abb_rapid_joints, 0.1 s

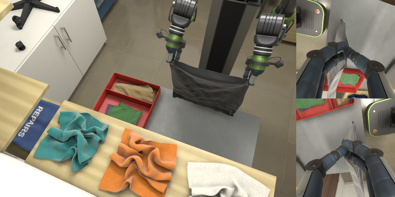R joints -12 1 137 -14 -95 -166, 452 -168 395, 8 0 -100, -99 15 -8, 0, tips 0 -6 146, 12 3 148, -12 4 148. L joints -16 1 137 -17 -96 -163, 451 152 394, 8 0 -100, 98 16 8, 0, tips 0 5 147, 12 -5 148, -12 -5 148. Torso joints 812. Base. Camera 1040 22 1183, -42 -25 -88, -38 92 -8
T_ROB_R: MoveAbsJ [-12.1,0.6,137.4,-13.9,-95.3,-165.8], vmax, fine, tool0;
T_ROB_R: g_MoveTo 0.0;
T_ROB_R: Set_thumb [0.0,-5.9,146.3];
T_ROB_R: Set_index [11.5,3.4,147.7];
T_ROB_R: Set_middle [-11.5,3.9,147.8];
T_ROB_L: MoveAbsJ [-15.5,1.2,136.7,-16.7,-96.2,-163.2], vmax, fine, tool0;
T_ROB_L: g_MoveTo 0.0;
T_ROB_L: Set_thumb [0.0,4.6,146.5];
T_ROB_L: Set_index [11.5,-5.1,147.7];
T_ROB_L: Set_middle [-11.5,-4.7,147.6];
Set_torso [812.1];
Set_base [0.0,0.0,0.0];

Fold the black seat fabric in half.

T_ROB_R: MoveAbsJ [-12.2,0.6,137.4,-14.0,-95.4,-165.7], vmax, fine, tool0;
T_ROB_R: Set_thumb [0.0,5.3,141.1];
T_ROB_R: Set_index [11.5,-6.3,143.5];
T_ROB_R: Set_middle [-11.5,-6.7,143.0];
T_ROB_L: MoveAbsJ [-15.5,1.2,136.7,-16.6,-96.3,-163.2], vmax, fine, tool0;
T_ROB_L: Set_thumb [0.0,-7.6,140.6];
T_ROB_L: Set_index [11.5,5.7,142.7];
T_ROB_L: Set_middle [-11.5,5.5,142.9];
Set_base [36.6,-1.1,0.1];
